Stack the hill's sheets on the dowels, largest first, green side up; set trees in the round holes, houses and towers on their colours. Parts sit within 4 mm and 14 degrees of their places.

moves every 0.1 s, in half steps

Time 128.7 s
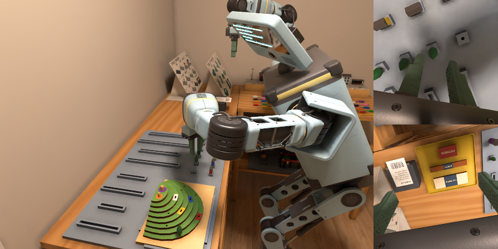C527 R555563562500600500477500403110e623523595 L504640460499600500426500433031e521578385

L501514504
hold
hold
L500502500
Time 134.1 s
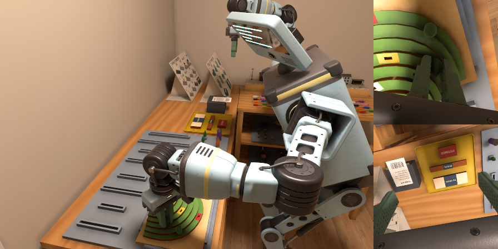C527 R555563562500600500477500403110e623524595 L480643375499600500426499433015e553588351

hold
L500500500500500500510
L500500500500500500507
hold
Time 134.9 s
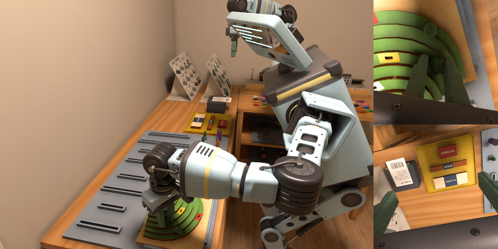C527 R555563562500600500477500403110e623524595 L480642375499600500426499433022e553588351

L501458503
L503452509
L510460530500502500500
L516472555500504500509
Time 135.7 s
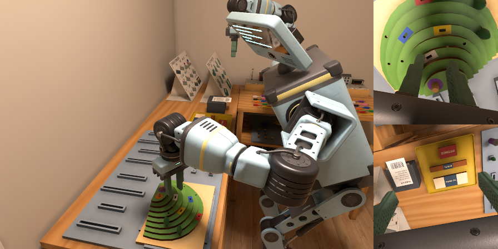C527 R555563562500600500477500403110e623524595 L487631397499600500423499436031e550584353

L527500601
L528502599501504498500
L527504601503506499500e460480534
L527504601e456478541
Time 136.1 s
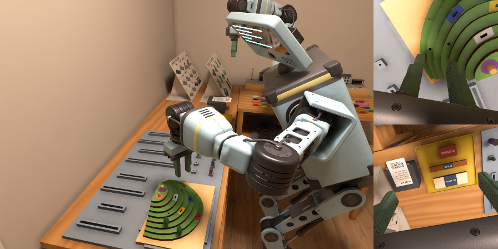C527 R555563562500600500477500403110e623523595 L493631418500600500421500439031e542581359

L526502600500504500500
L526506600500506500500
L526506600
L527506601502504501500
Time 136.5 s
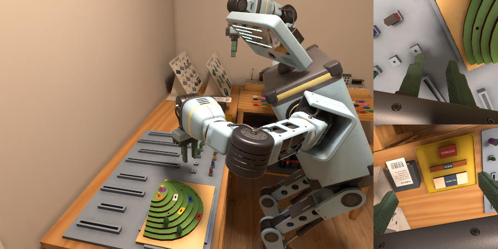C527 R555563562500600500477500403110e623523595 L498632440500600500419500442031e531578371

L527506601502506501500e453482569
L526508600
L526512600500504500500
L523518593501506498500
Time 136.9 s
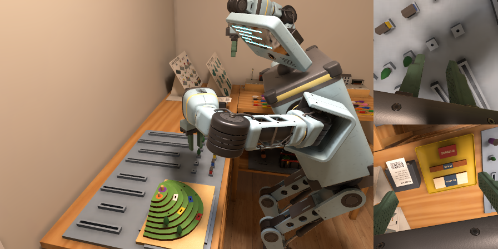C527 R555563562500600500477500403110e623524595 L504634462500600500417500444031e521576387

L519528573
L514532550502504501500
L507530525e490504524
L501522509e496506507
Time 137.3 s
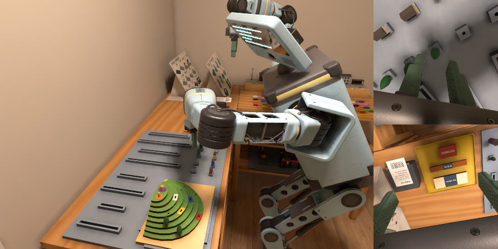C527 R555563562500600500477500403110e623524595 L508640474500600500415500447031e516577398

L499510502e499502504
Le500502500
hold
hold
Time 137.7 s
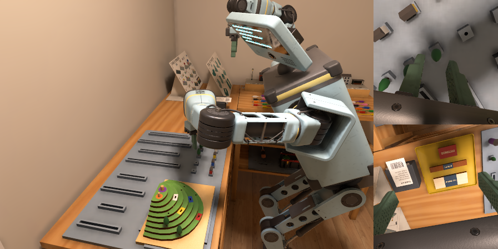C527 R555563562500600500477500403110e623524595 L508642474500600501415500447031e516578398

hold
L500510500
L500522500
L501532498
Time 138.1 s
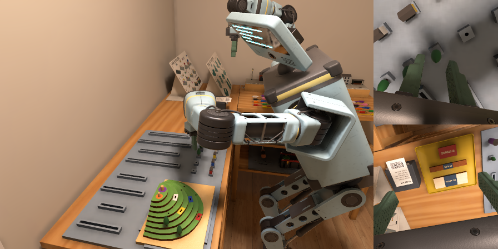C527 R555563562500600500477500403110e623524595 L508644474500600501415500447031e516579398

L501536498
L500528500
L500516500
L500508500
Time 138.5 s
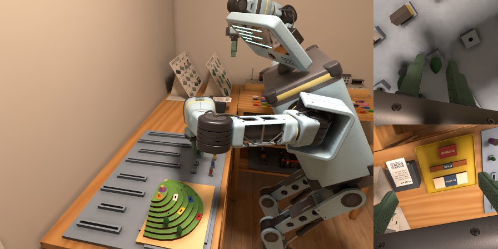C527 R555563562500600500477500403110e623524595 L508649474500600501415500447031e515582398

hold
hold
L500500500500500500481
hold
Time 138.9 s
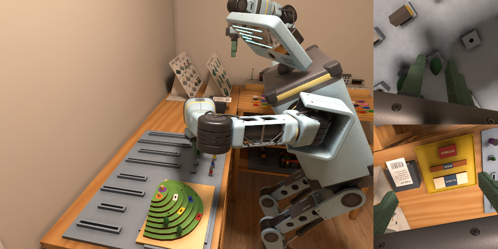C527 R555563562500600500477500403110e623524595 L508650474500600501415500447028e515582398

hold
hold
L500498500
L500488500500500500496
L499476497
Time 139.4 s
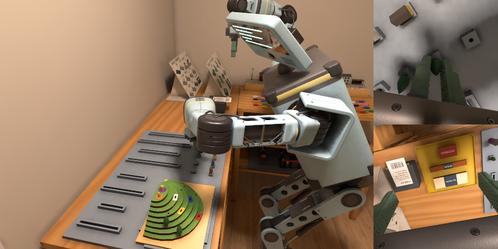C527 R555563562500600500477500403110e623524595 L508649474500600501415500447015e515582398

L497466482
L490462464
L482464436e527482441
L478468416e538482426
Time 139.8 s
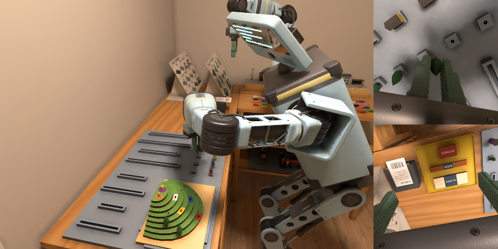C527 R555563562500600500477500403110e623523595 L505641466500600501415500447015e519579390

L475472404
L475478398498500499500
L471474399
L473480397
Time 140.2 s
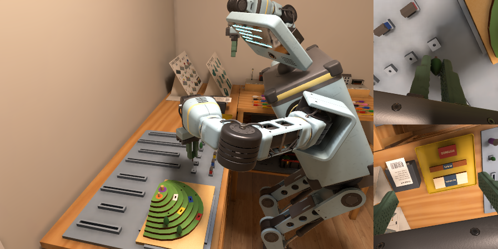C527 R555563562500600500477500403110e623524595 L500636445500600501415500447015e529579373

L473480397
L473480399e553504445
L473480399e550504453
L473482399e546506460
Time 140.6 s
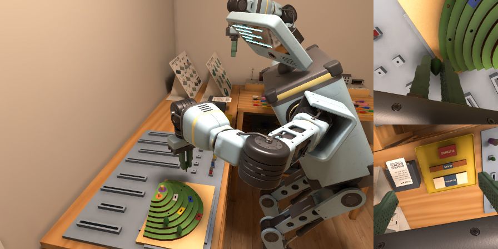C527 R555563562500600500477500403110e623524595 L494632425500600501415500447015e540580361

L471484397498500499500
L471486399
L471492399
L468496400
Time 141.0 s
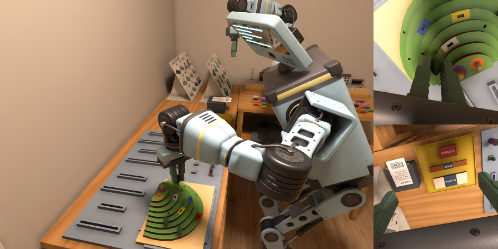C527 R555563562500600500477500403110e623523595 L488629403500600500415500447015e548583354

L470506407
L472516420
L481524448
L491528474
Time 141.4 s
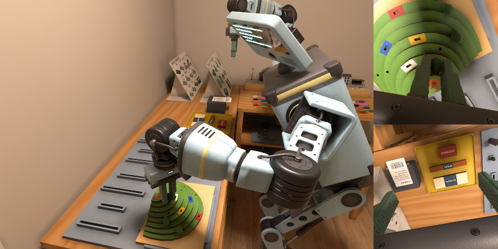C527 R555563561500600500477500403110e623523595 L482631384500600500415500447015e551585352

L498524493
L501520498
L500512500
hold
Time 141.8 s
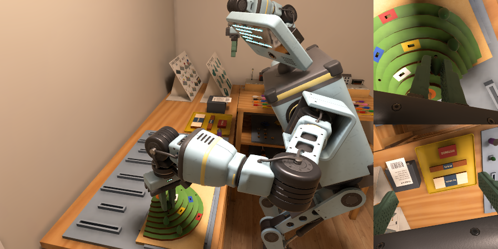C527 R555563562500600500477500403110e623523595 L481636382500600500415500447015e552586352

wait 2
L497502501
L497506503
L497510503
L499512502
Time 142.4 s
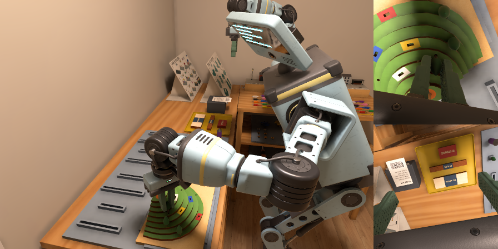C527 R555563562500600500477500403110e623523595 L481637383500600500415500447015e551586352

L500512500
L500500500
hold
hold
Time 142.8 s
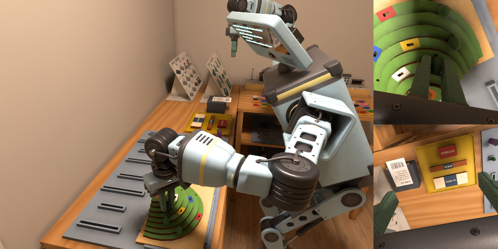C527 R555563562500600500477500403110e623523595 L481637383500600500415500447015e551587352

hold
hold
hold
L501498498
L501494498
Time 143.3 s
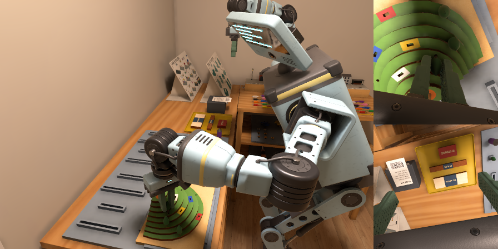C527 R555563562500600500477500403110e623523595 L481637383500600500415500447015e551587352

hold
hold
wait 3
L501502498
L501506498
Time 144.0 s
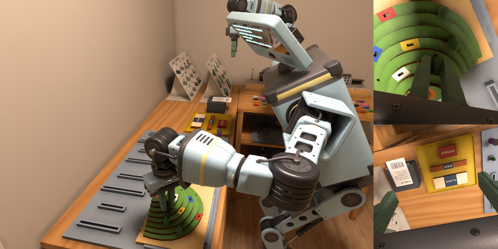C527 R555563562500600500477500403110e623523595 L481636383500600500415500447015e551587352

L500512500
L500512500
L500510500
L502506501
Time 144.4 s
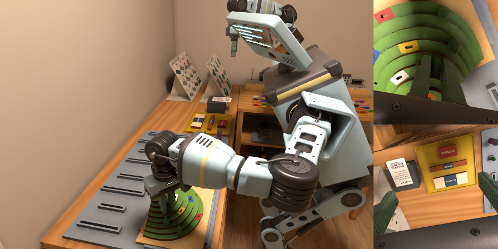C527 R555563562500600500477500403110e623523595 L481639383500600500415500447015e551587352

hold
hold
hold
L500500500500500500510
L500500500500500500507
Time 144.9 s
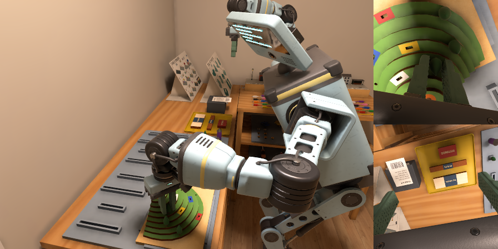C527 R555563562500600500477500403110e623523595 L481639383500600500415500447024e552587352

hold
hold
L500494500
L500480500
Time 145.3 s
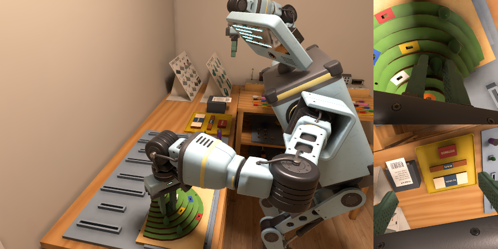C527 R555563562500600500477500403110e623523595 L481639383500600500415500447022e552587352

L499466502
L501454504500498500500
L505456518500492500500
L512468543500484500500
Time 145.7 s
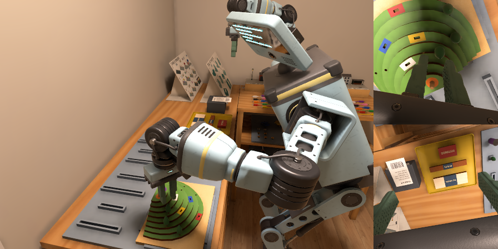C527 R555563562500600500477500403110e623523595 L482629386500600500417499444022e551585352

L518480570500478500509
L525490589500476500500
L527498601500474500500e473486521
L528502605500474500500e467484525
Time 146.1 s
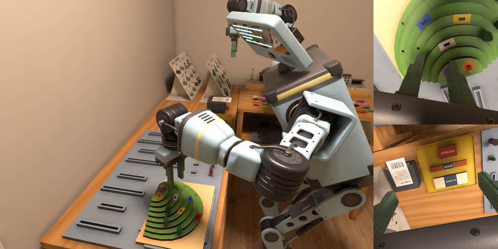C527 R555563562500600500477500403110e623523595 L487627405499600499429499429031e547583355

L528502605502476501500e464486529
L528506605503476499500e460486534
L529506603503474499500
L529508603500474500500
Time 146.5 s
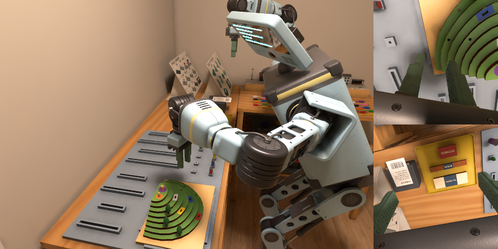C527 R555563562500600500477500403110e623523595 L494629428499600500444500417031e538580363

L529508603500476500500
L528508605502476501500
L528508605502476501500e453482565
L528508605501476498500
